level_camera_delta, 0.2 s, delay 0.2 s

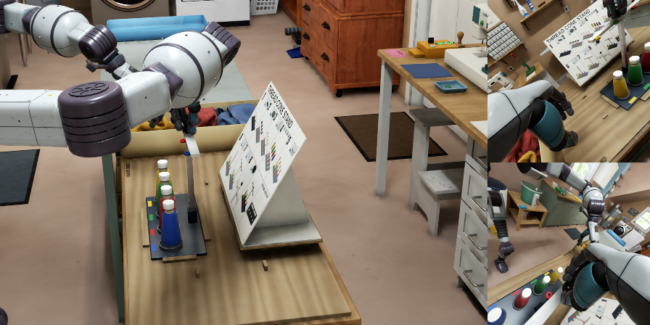R -153 679 1743, 0 100 1, -58 0 81, 20, tips 22 36 153, 33 77 155, 9 77 155. L -306 785 2054, 0 100 -1, -100 1 6, 36, tips 22 -30 154, 34 -86 155, 9 -86 155. Base. Camera 971, -1 41 91, 100 2 0

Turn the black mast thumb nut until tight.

R499500499500499501498t500499500i500492500m500501499 L499500499500500500501t500500500i500499500m500500500 B500500500
